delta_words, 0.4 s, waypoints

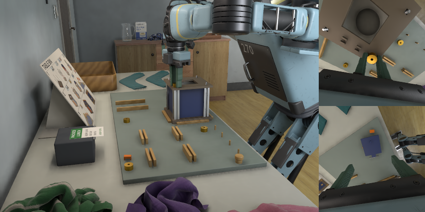R 71 252 1466, -1 100 -1, 99 0 -11, 98. L 55 280 1079, 0 100 0, 54 0 -84, 24. Base. Camera 449, -1 32 95, 100 2 0

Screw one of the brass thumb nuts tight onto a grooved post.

R away 1 L down 1 cw 55 close 8 B500500500
